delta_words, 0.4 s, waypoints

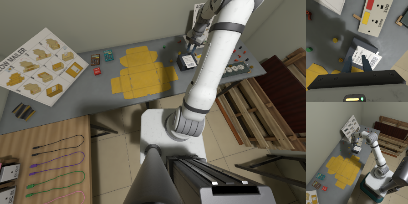R 276 562 627, 0 100 -1, 73 -1 -69, 29. Base. Camera 696, 0 93 36, 100 0 0

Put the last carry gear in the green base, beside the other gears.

R left 91 down 23 away 14 cw 5 B500500500
